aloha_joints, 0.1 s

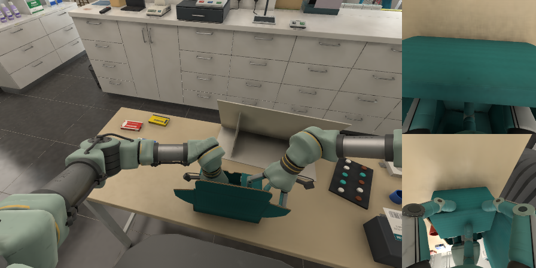R joints 90 31 -121 98 -88 57 68, 442 -102 74, -19 30 -93, -85 42 31, 52, tips 0 -34 136, 30 17 136, -29 16 134. L joints 59 23 -86 94 -141 90 79, 443 40 0, -4 -17 -98, 82 56 -13, 0, tips 0 8 128, 6 -5 129, -7 -4 130. Torso joints 482. Base. Camera 104 18 669, 68 16 -71, 23 -97 0
[1.022, 0.405, -1.495, 1.647, -2.454, 1.570, 1.380, 0.00, 0.000, 0.008, 0.128, 0.006, -0.005, 0.129, -0.007, -0.004, 0.130, 1.565, 0.543, -2.105, 1.709, -1.538, 0.998, 1.185, 0.37, 0.000, -0.034, 0.136, 0.030, 0.017, 0.136, -0.029, 0.016, 0.134, 0.482, 0.000, 0.000, 0.000]

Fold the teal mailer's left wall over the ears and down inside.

[1.009, 0.402, -1.496, 1.632, -2.448, 1.558, 1.373, 0.00, 0.000, 0.008, 0.130, 0.004, -0.003, 0.129, -0.005, -0.003, 0.129, 1.629, 0.426, -2.188, 1.726, -1.638, 1.068, 1.340, 0.39, 0.000, -0.035, 0.136, 0.029, 0.017, 0.136, -0.032, 0.019, 0.136, 0.481, 0.000, 0.000, 0.000]
